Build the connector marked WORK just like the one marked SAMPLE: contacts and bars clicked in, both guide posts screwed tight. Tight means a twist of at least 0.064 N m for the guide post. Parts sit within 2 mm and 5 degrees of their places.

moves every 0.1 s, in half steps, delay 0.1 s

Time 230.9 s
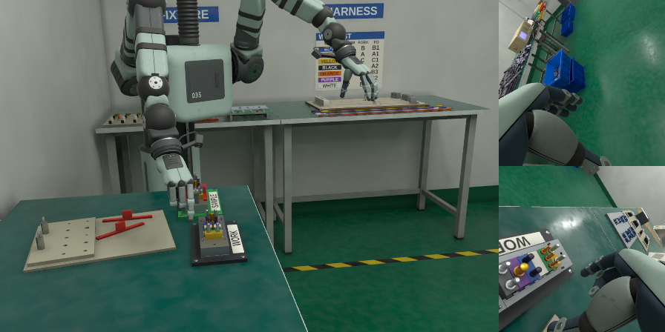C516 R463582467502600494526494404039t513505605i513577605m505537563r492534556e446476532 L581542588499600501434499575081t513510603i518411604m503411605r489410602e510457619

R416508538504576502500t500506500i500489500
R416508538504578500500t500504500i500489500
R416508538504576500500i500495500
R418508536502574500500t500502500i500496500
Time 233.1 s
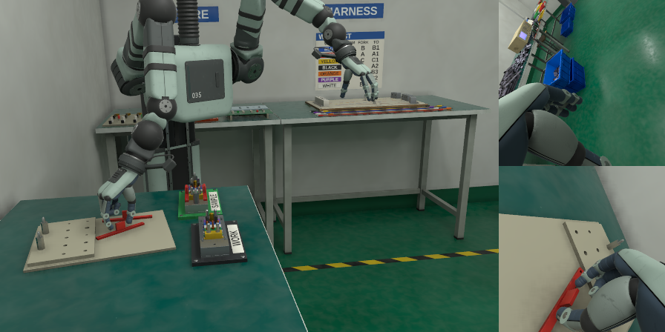C516 R429593482500600499428500431019t513517604i513561605m505536563r492534556e449482529 L581543588499600501434499575081t513510603i518411604m503411605r489410602e510457619

Rt500503500i500497500
Rt500504500
Ri500496500
Rt500503500i500497500
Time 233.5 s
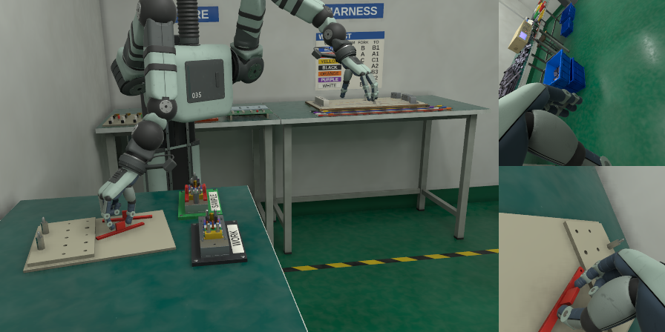C516 R429593482500600499428500431015t513520604i513559605m505536563r492534556e449482529 L581543588499600501434499575081t513510603i518411604m503411605r489410602e510457619

Rt500503500i500496500
Rt500503500
Rt500503500i500496500
Rt499500500i499500500
Rt500504499i500496499m500500499r500500499
Rt501506498i501494498m500500497r500500497
Rt501507498i501493498
Rm500500497
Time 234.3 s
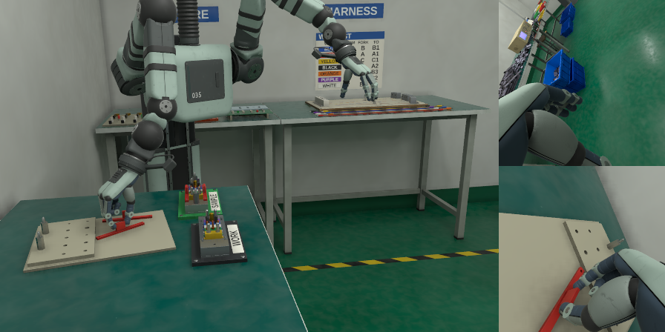C516 R429593482500600499428500431009t513524604i513555605m506537561r492534554e449482529 L581543588499600501434499575081t513510603i518411604m503411605r489410602e510457619

Rt500506499m500500497r500500498
Rr500500498
Rm500500497r500500498
R504488500
R512474497500496500500m500500498r500501498
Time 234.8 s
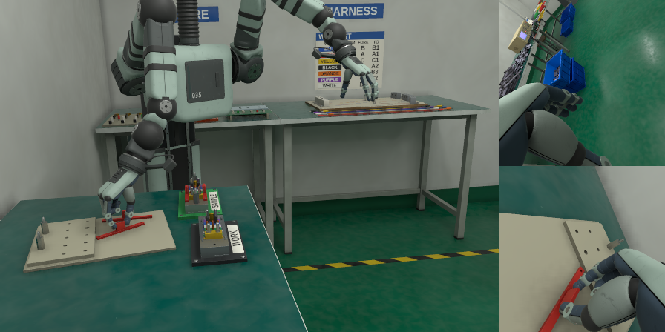C516 R429593482500600499428500431009t513524604i513554605m506537557r492534551e449482529 L581543588499600501434499575081t513510603i518411604m503411605r489410602e510457619

R534464492500484500500
R561458487500472500500
R581456482500462500500m500501499r500501499
R591458481500458500500
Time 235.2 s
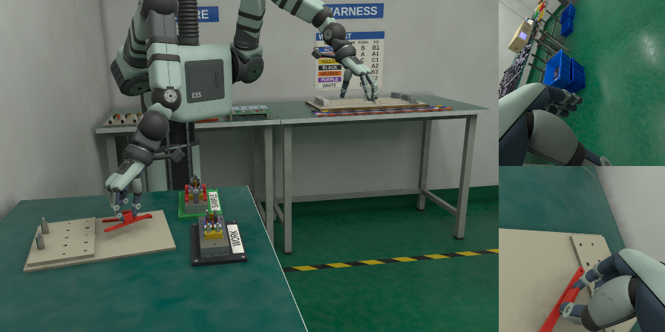C516 R436587480500600500436500423009t513524604i513554605m506537555r492535549e451478533 L581542588499600501434499575081t513510603i518411604m503411605r489410602e510457619

R593460479500458500500
R593460479500456498500
R593460477500456498500
R593460479500458500500
